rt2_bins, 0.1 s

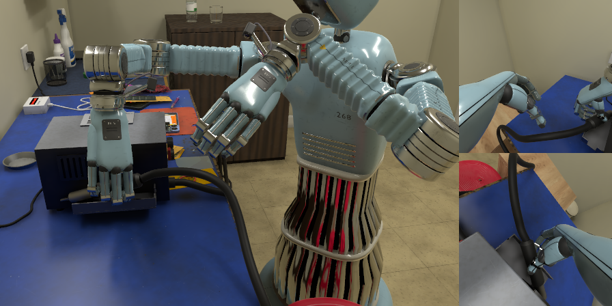R 621 -264 92, -28 -51 -82, 53 63 -57, 26, tips 15 71 127, 26 114 127, 6 112 127, -11 105 122, -28 110 106. L 569 -61 231, 6 -53 -84, -98 -17 4, 45, tips 16 -58 127, 25 -120 127, 6 -120 127, -11 -121 122, -28 -124 106. Camera 1133 356 535, -75 -50 -44, -56 83 1

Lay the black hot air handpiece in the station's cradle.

0 128 128 128 128 128 128 230 128 128 128 128 128 128 128 128 128 128 128 128 128 128 128 129 114 119 142 131 126 149 128 128 128 128 128 128 128 128 128 128 128 128 128 128 128
